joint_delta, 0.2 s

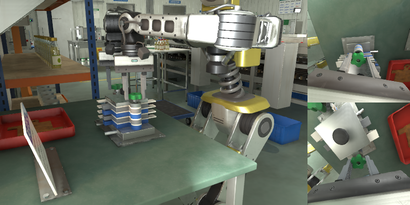R joints 103 25 -101 96 -79 84 -1, 442 -70 138, 0 0 -100, 94 -33 0, 40. L joints 92 28 -86 96 92 -94 -42, 449 86 137, 0 0 -100, 94 -34 0, 40. Torso joints 381. Base. Camera 779 773 328, -48 -83 -27, -86 50 -1

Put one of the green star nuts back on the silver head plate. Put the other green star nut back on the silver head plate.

R509498487501507490767489 L498501501505495503239489 B500500500
